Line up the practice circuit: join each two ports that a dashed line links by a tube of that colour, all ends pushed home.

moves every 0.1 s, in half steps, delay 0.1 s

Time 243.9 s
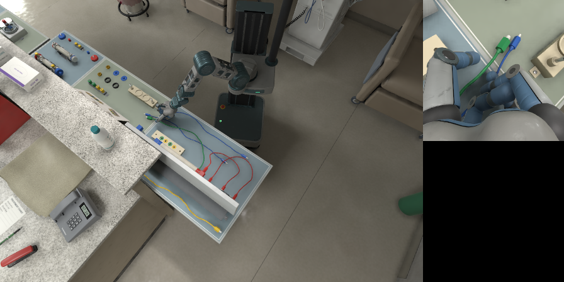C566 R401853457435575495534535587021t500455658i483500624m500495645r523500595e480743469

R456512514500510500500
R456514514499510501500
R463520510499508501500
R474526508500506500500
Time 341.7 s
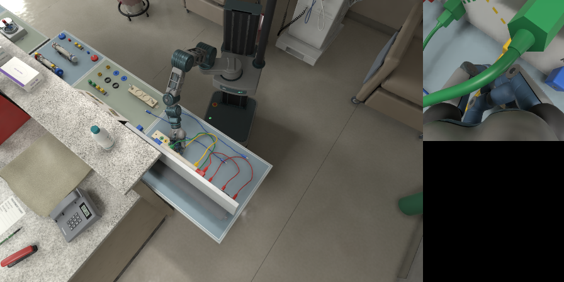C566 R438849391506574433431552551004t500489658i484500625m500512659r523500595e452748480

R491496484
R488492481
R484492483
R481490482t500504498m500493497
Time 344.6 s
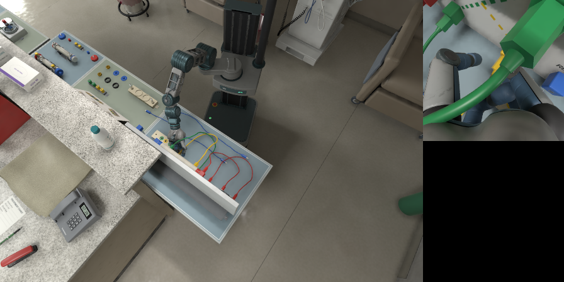C566 R437847389506574433432552552053t500457657i484500625m500529658r523500595e452748479

Rt500499500
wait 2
R502486514
R506470530500500500500
R514458550
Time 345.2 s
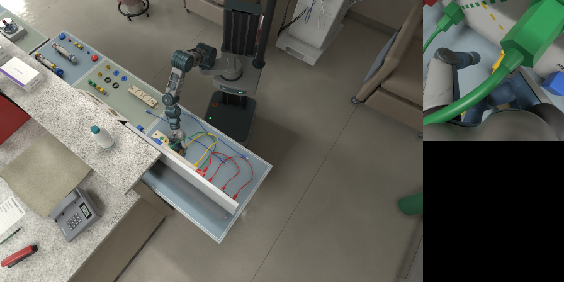C566 R437847390506574433432552552056t500456658i484500625m500530658r523500595e452747480

R528452564
R519454576498510504500
R508466575501522504500
R493478565501532504500
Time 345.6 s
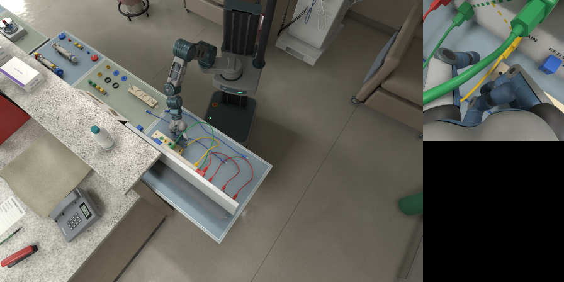C566 R440838402504574433433552553056t500455658i484500625m500530658r523500595e456738491

R482484550501536504500e536474538
R472490540501538504500
R469492537501538504500
R471492536501538504500
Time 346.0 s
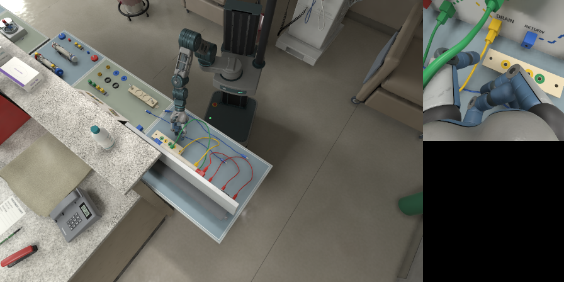C566 R436834414486575435446550568056t500455658i484500625m500530658r523500595e464731499

R471494536501538504500
R471494536501538504500
R472498535503538503500
R471500536503538503500
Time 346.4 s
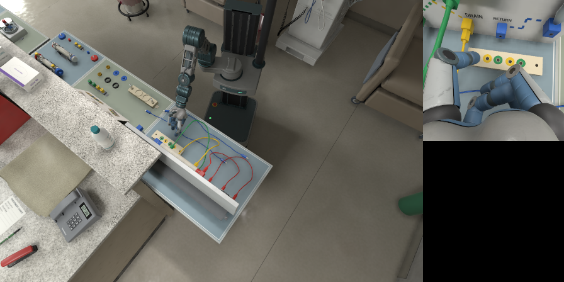C566 R429833421467574442465548581056t500455658i484500625m500530658r523500595e468728501

R471502536503538503500
R471504536503538503500
R472504532504536504500
R477506528504532504500
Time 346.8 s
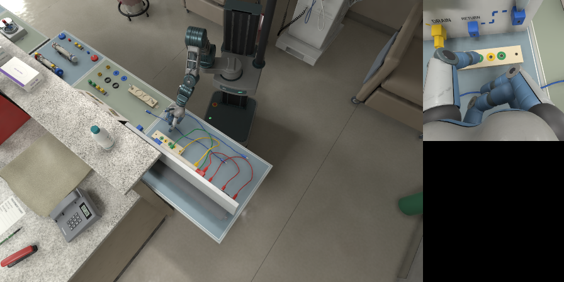C566 R423833429452574454488547588056t500455658i484500625m500530658r523500595e471728499

R478506523503526503500e506516495
R480506522503522503500
R481506526503526503500
R479512528504532502500e527574538
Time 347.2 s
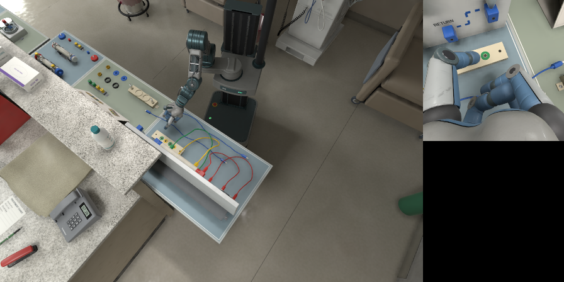C566 R417834435442574466505545589056t500455658i484500625m500530658r523500595e473730496

R476514536504536502500e532586533
R476514536503538503500e528576512
R474514528503538503500e517566495
R469514532503538503500e507562487
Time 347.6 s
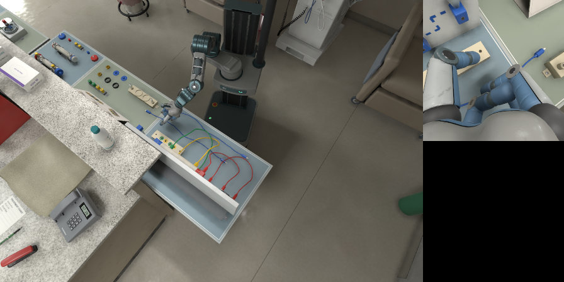C566 R412837442435574484526542587056t500455658i484500625m500530658r523500595e478745501

R471512536503536503500e502562484
R469516535503536503500e494560479
R471516533504538502500e485554473
R469514535504538502500e478550468
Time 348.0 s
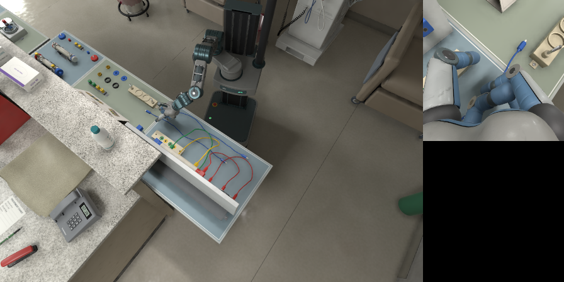C566 R406840450432573503548541578056t500455658i484500625m500530658r523500595e478758498

R469514535503538503500e474546467
R469516535504538504500e470548462
R469516535506536503500e466544461
R471516533504536502500e462542459
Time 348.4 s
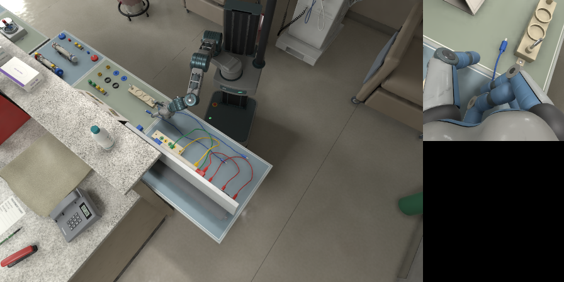C566 R400843458435572524567540563056t500455658i484500625m500530658r523500595e473767491

R474522530504534502500e463536464
R479530525503528500500e467540468
R487536515503518500500e478540477
R493534507e490538490
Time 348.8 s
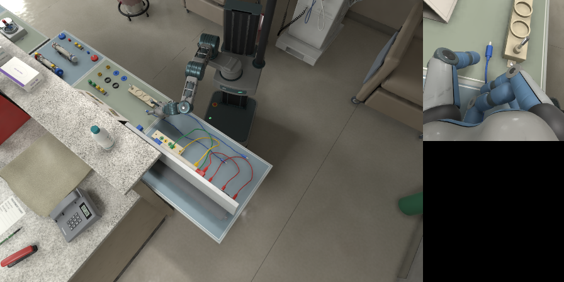C566 R395848464442571540580539546056t500455658i484500625m500530658r523500595e466776484

R499524501e499528496
hold
hold
hold
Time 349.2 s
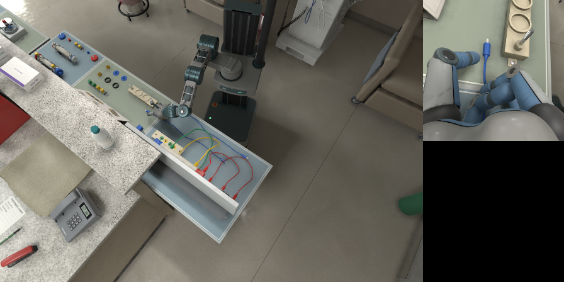C566 R394853465443570543581539544056t500455658i484500625m500530658r523500595e464781483

Rt500502500m500491501
Rm500483495
Rm500481493
Rm500481491
